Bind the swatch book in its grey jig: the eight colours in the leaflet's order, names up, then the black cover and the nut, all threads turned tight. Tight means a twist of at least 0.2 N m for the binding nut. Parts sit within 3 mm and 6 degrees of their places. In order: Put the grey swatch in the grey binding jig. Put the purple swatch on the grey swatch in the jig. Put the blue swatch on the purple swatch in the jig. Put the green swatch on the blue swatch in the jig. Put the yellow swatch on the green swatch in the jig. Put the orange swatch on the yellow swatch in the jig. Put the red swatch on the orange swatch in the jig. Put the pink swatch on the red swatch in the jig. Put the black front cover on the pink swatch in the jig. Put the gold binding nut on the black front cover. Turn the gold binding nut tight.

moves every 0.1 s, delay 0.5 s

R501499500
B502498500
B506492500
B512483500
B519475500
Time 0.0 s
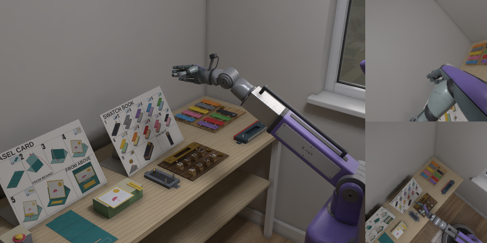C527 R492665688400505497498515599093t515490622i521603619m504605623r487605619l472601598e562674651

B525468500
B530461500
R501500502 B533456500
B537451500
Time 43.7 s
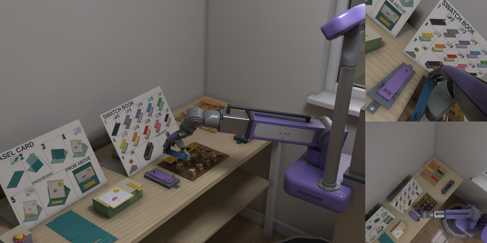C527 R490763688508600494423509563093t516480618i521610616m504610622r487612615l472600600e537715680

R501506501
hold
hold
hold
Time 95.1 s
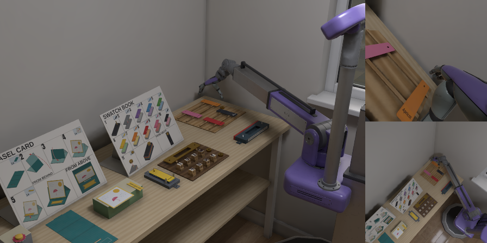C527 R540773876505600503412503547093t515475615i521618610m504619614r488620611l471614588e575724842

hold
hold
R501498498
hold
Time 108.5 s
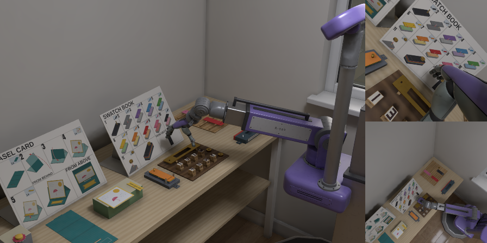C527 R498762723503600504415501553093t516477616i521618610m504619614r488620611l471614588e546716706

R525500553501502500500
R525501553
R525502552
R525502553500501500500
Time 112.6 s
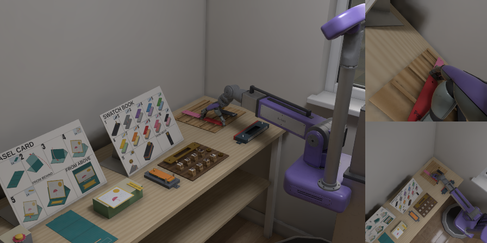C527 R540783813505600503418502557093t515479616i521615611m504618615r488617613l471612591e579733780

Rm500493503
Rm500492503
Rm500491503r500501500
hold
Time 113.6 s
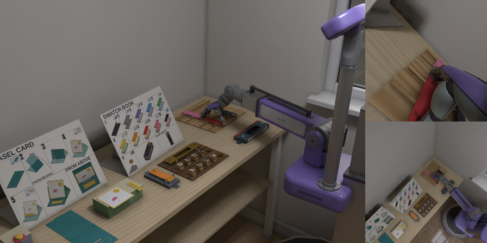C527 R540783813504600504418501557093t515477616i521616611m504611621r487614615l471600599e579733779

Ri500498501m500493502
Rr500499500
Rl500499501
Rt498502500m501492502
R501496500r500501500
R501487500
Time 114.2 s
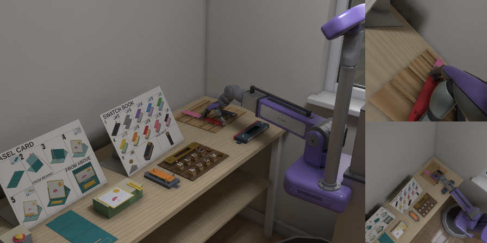C527 R540783813504600504418501557093t516481617i521614612m504612620r487612616l472603598e579733779

R500472498
R498457495t497501500r500499501
R493455483
R486466467r500497501
R481479454499500500500t499501500m500491502r500496502
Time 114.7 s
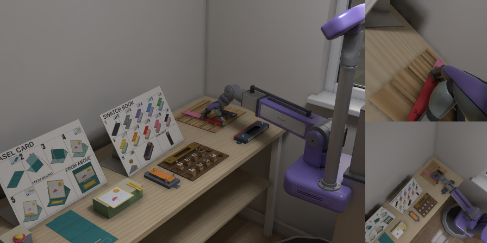C527 R540782813504600503418502557093t516482617i521613612m504612620r487612615l472602598e579733779

R479487449
R478491447499500499500i500499501r500498501
R477493446r500497501
R476494446
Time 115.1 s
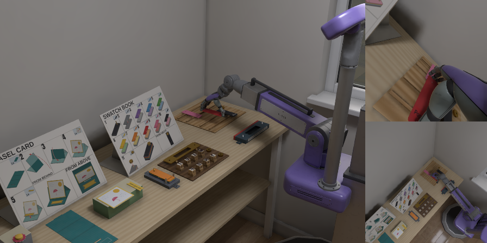C527 R538767808505600503418502557093t514481617i521613612m504612620r487612616l472602598e578721777

R477495447499500500500
R477496448r501499500
R476497447499500500500
R476497447
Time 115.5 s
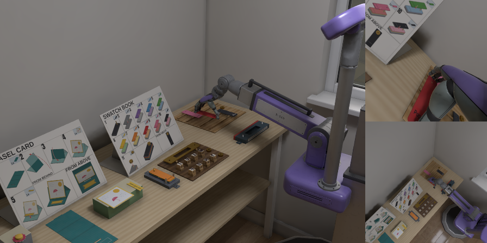C527 R529761788506600503418503557093t515481617i521613613m504611621r487611617l472602598e571716760

R477498448498500499500
R477499448t497502500r500499500
R476500448
R476501448499500500500
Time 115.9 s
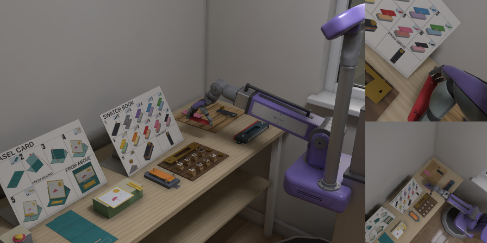C527 R519760766506600503418503557093t516481617i521613613m504611621r487611616l472602598e563714742

R476501448t498501500i501499500r500501500
R476502448
R476502448499500500500
R476503448t499501500r500498501
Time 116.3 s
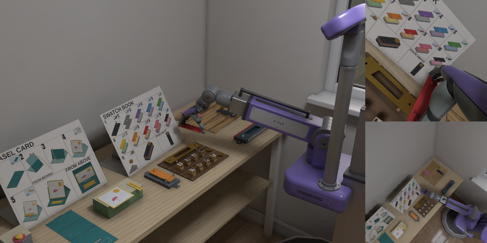C527 R508759744507600502418505557093t515481617i521613613m504611621r488611616l472602598e554713725

R476503448
R476504449499500500500
R476505449
R475505448498500499500
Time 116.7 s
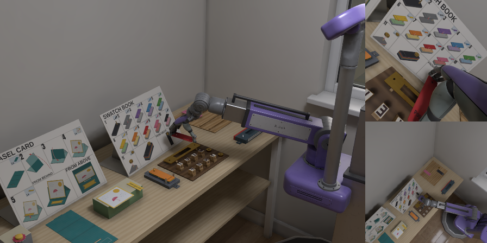C527 R498760723508600501419506558093t515481617i522613613m504611621r487612616l472602598e545714708

R475505448
R478507453
R482511461
R488512474
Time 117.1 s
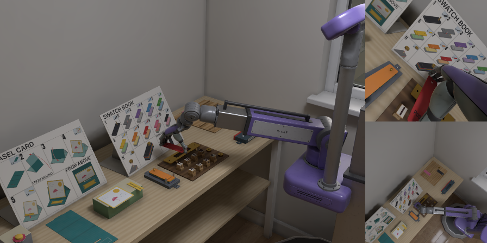C527 R487762702508600501419506558093t515481617i522613613m504611621r487611616l472602598e534714691

R495512488
R500508498
R501504501
Ri499500500r501498501
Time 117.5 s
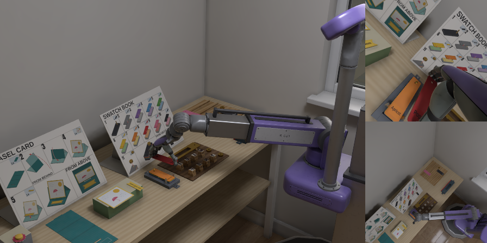C527 R477765682509600500419508558093t515481617i522613613m504611621r487611616l472602598e523716674

hold
hold
hold
hold
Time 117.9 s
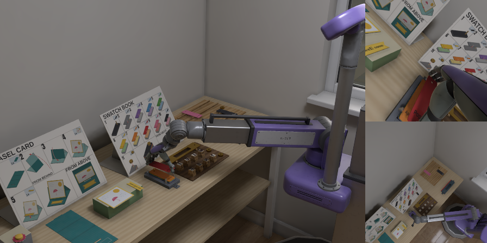C527 R475770677509600499419508558093t515481617i522613613m504611621r487611616l472602598e520720668

R501499501
hold
hold
R501499501
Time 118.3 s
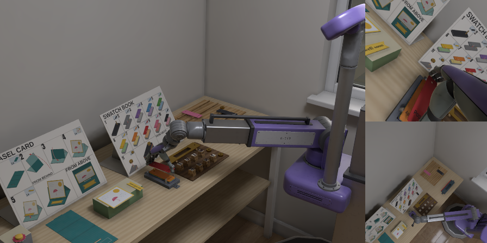C527 R475770677509600499419508558093t516481617i521613613m504611621r488611617l472602598e520721668

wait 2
R501505501
R501511501501500501500
R501512501i501499501r500498501
R501509500
R501507500
R501506500
R501503500t497502500i499499500r500497501
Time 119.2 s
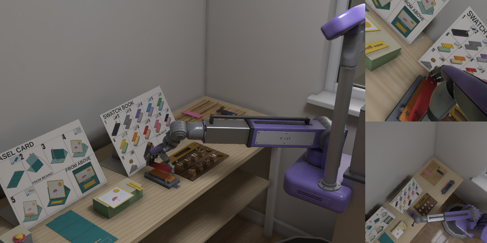C527 R475772677509600499419508558093t516481617i521613613m504611621r488611617l472602598e520721669

R500501500
R500500501
R501500501
hold
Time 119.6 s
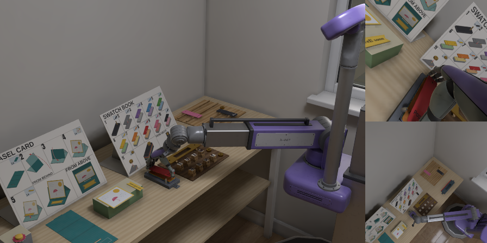C527 R475776677508600500419507558093t516481617i522613613m504611621r488611617l472602598e520725668

Rt498502501r500499501
hold
Rr500497501
Rt499502500r500495502
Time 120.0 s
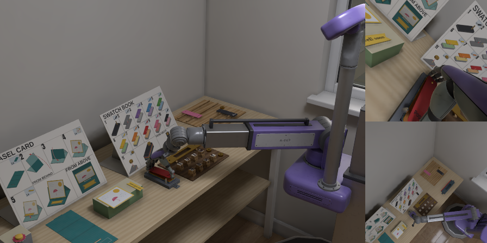C527 R475777677508600500419507558093t515481617i521613613m504611621r488610617l472602598e520726668

hold
Rm500492502r500498501
R501500500501500501500
R501502500502500502500
R501504500503500503500t497502500i501499501r501497501
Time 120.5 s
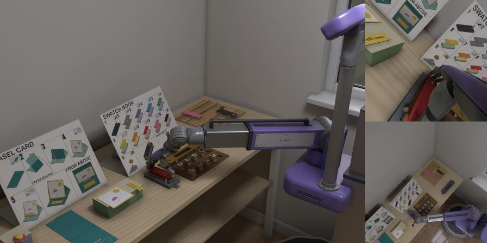C527 R475777677508600500419507558093t515481618i521613613m504611621r488611617l472602598e520727668

R501505499504500504500
R501504499503500503500t498501500i500499500m500496501r500498501
Rt501500500i499500500m500499500r499500500
Rt500499499i499501499m500500499l500501500
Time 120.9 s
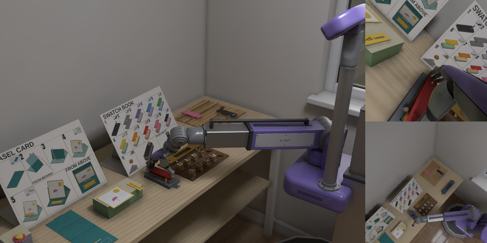C527 R475777677508600501419506558093t516481617i521613613m504611621r487610617l472602598e520727668

Rt499499499i500501499m500501499r500501499l500501499
Rt499499499i500501499l500502499
Rt500498499i500502498m500501499r500502499
Rt500494498i500505496m500505497r500505497l500504497
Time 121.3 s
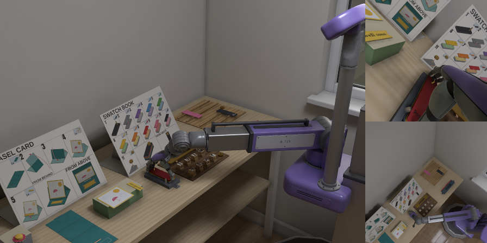C527 R475779677504600505419500558093t516481617i522613613m504611621r488610617l472602598e522730666

Rt499496499i500505497m500507495r500506496l500507495
Rr500507495l501507495
Ri500501500m501502497r500504497l500505496
Rt500501500i500499501l499505496
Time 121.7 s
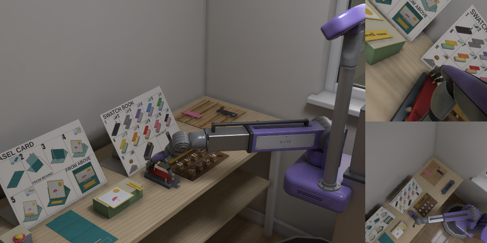C527 R475779677504600505419500558093t516479616i521614612m503613619r487612616l472603598e523730666

Ri500498502
hold
Rl500501499
hold
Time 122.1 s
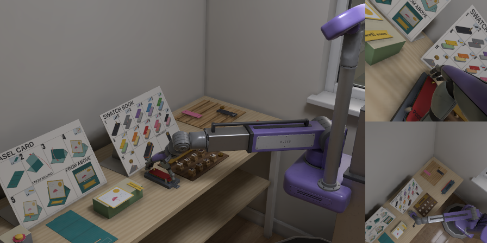C527 R475779677504600505419500558093t515475615i521619608m503619615r487618612l472609593e523730666

R501498501
R501490501
R502481502
R509470509
R518464519
R529471530
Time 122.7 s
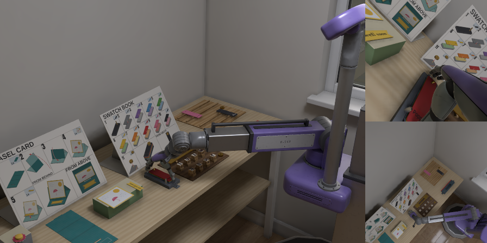C527 R475779677504600505419500558093t515476615i521618610m504619614r487620611l471614589e523730666

R535483538
R537491543
R536493545
R535494547
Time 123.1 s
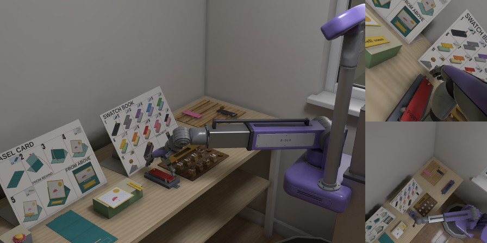C527 R476773678504600505419500558093t515476615i521618610m504619614r487620611l471614589e524724667

R533494548
R531495550
R528495551
R526496552
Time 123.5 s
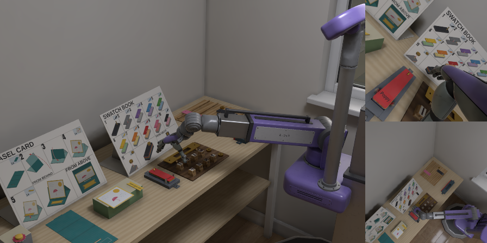C527 R489764692503600505418500558093t515476615i521618610m504620614r487620611l471614589e537718679

R524496553
R521497554500500500500
R518498555
R516499556500500499500
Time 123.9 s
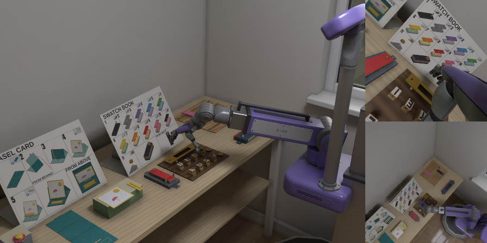C527 R502762711503600505418500558093t515476615i521618610m504620614r487620611l471614589e550717695

R514499556
R511499557
R509500558500500500500
R506501558
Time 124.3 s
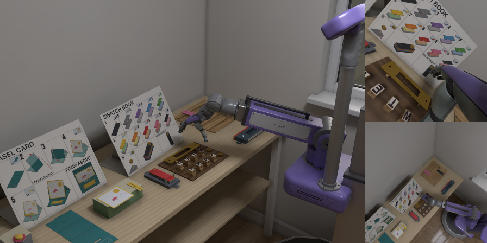C527 R512761733503600504418500558093t515476615i521618610m504620614r487620611l471614589e559716712

R504502559
R502502558
R500502557
R498503557500500500500
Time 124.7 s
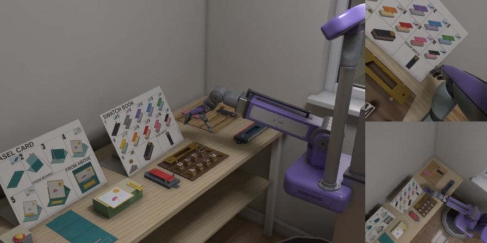C527 R518761756504600504418501557093t515476615i521618610m504620614r487620611l471614589e563715731

R496503557
R494504557
R492504556501500500500
R491504556
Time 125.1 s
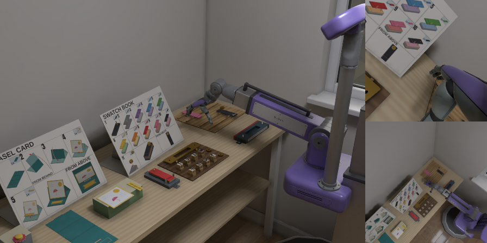C527 R520762779504600503418502557093t515476615i521618610m504620614r487620611l471614589e563716751

R489505556
R487508555
R488512551
R491520536
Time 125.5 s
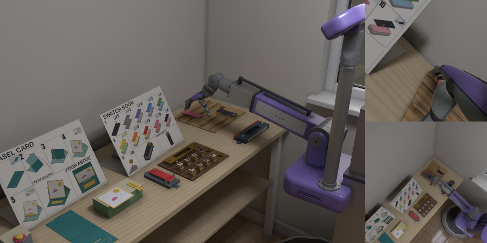C527 R518763803505600502418502557093t515476615i521618610m504620614r487620611l471614589e559716773

R495527521
R498524507
R500516502
R501507499
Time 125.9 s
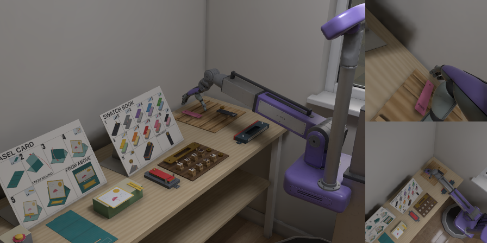C527 R514766826505600502418503557093t515476615i521618610m504619614r487620611l471614589e554718794

hold
hold
hold
hold
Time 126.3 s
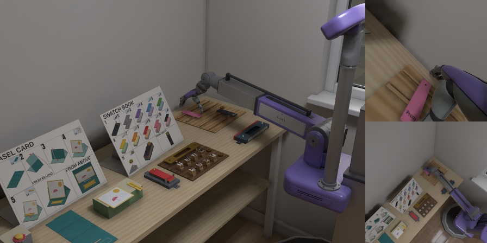C527 R511776837505600503418502557093t515476615i521618610m504620614r487620611l471614589e551726804

hold
R501499499
hold
hold
hold
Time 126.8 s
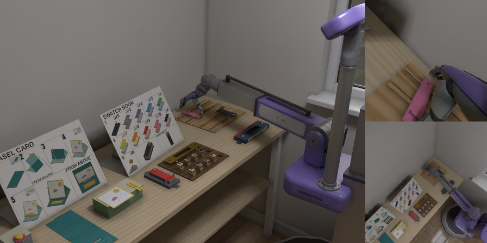C527 R511778837505600503418502557093t515476615i521618610m504620614r487620611l471614589e551728804

R500503499
R500508499
R500512499
R501512499
R501508499
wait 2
Rt500502501i500497502m500499501r500496502l500498502
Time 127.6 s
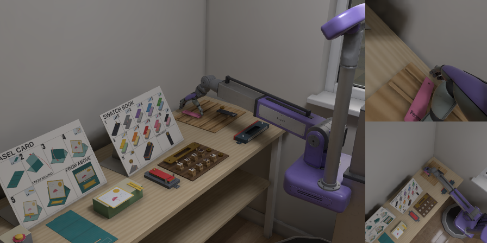C527 R511779836505600503418502557093t515476615i521618610m504620614r487620611l471614589e551730803

Rt500505502i500494504m500496503r500493505l500495504
Ri500494504m500495504l500495504
Rt500504501i500494503m500495503r500494503l500495504
Rt500498499i500499500m500495503r500493504l500495504
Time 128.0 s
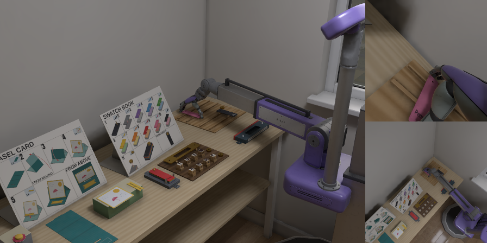C527 R511783836505600503418502557093t515476615i521618610m504620614r487620611l471614589e551733803

Rm500495503r500493504l500495504
Rm500496503r501500500l501495503
Ri500501500m500495503r501501499l501495503
Rm500493503
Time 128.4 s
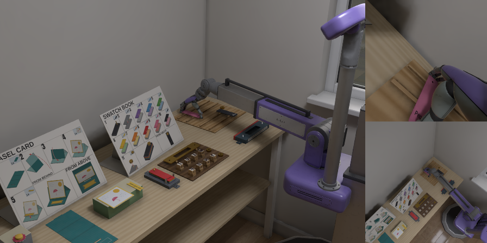C527 R511783836505600503418502557093t515479617i521613614m504615617r487614615l471609593e551733803

Rm500492503r500500499
Rm500491503
hold
Rm500491502
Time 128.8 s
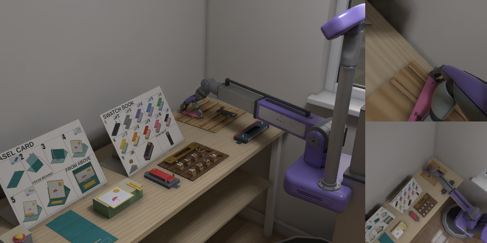C527 R511783836504600503418502557093t515477615i521612613m504612619r487610618l471604597e551733803

Rm500495501
Rt500504502i500496502m500494501l500501500
Rt500506503i500495502r500499500
Rm500493502
Rt500504501i500496502m500492503l500499501
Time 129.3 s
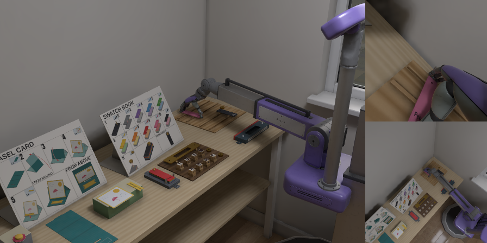C527 R511783836504600504418501557093t515477615i521613614m504611621r488611616l472600599e551733803

Rr500501500
Rt498503500i500495502
hold
Rm500491502r500499501
R501496500
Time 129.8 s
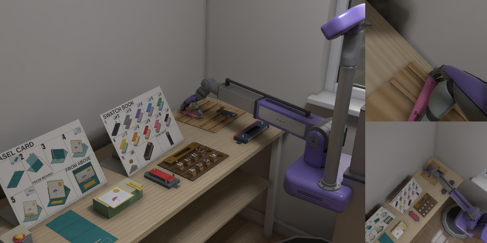C527 R511783836504600504418501557093t515480618i521612614m504612621r488611616l472601599e551733803

R501488500t498501500r500497501
R501473498r500496502
R502457495
R504455484r500498501
R508467466i501495502r500497501
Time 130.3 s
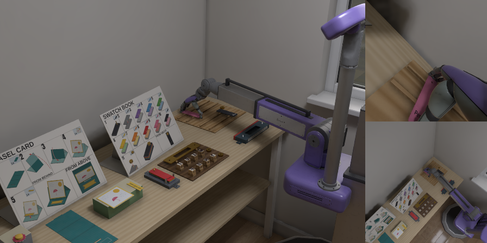C527 R511783836504600504418501557093t515481618i521612614m504612621r488612616l472600599e551733803

R511480451
R513488445499500499500
R512492444
R510494443
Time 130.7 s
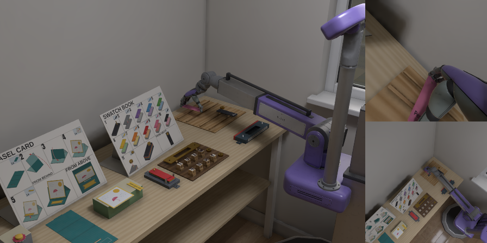C527 R511771835505600503418502557093t516481617i521612614m504611621r488610617l472600599e551724802

R508494443
R507494442
R505495443499500499500
R503496443
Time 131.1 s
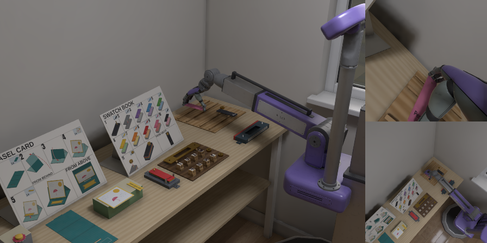C527 R515763816505600503418502557093t516480617i521611615m504611622r488610617l472600599e555716787

R501497443
R499497442499501500500
R497497442498501500500i500494502m501492502r501498501
R495497444
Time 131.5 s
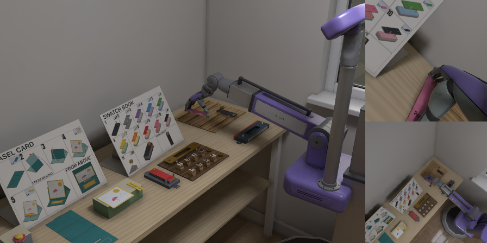C527 R518761792505600503418503557093t516480617i521611615m504611622r488610617l472600599e559714765

R493498444499500499500
R490499444499500499500
R488500444
R486500445
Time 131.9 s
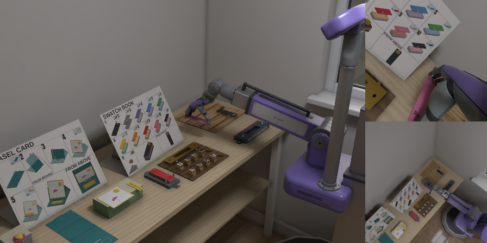C527 R517760769506600503419503558093t516480617i521611615m504611622r488610617l472600599e561714745

R484500445499500499500
R481501447
R479502447498501500500
R478503449
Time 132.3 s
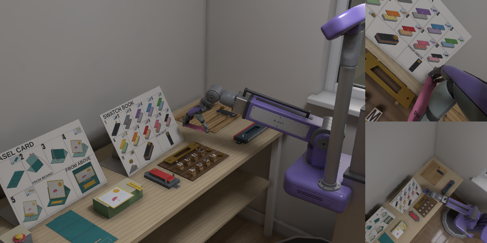C527 R513759746507600502419505558093t516480617i521611615m505611622r488610617l472600599e559713726

R475503450499500500500
R473504451
R471504452499500500500
R469504453
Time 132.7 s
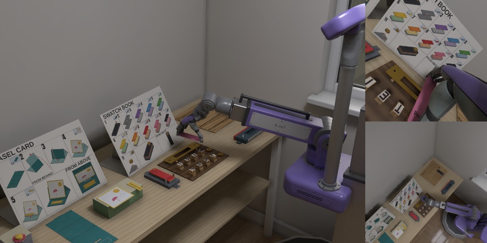C527 R506760723508600501419505559093t516480617i521611615m505611622r488610617l472600599e552713708

R468505454499500500500
R466506455
R468508460499500500500
R473510468
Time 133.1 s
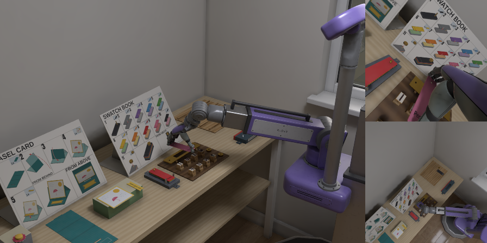C527 R495762703508600501420506559093t516480617i521611615m505611622r488610617l472600599e542714692

R482512479
R493512490
R499508498
hold
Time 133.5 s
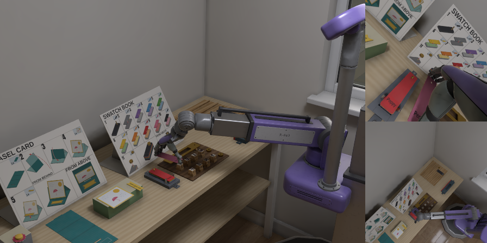C527 R481764684509600500420507559093t516480617i521611615m505611622r488610617l472600599e528716676

R501500501
hold
hold
hold
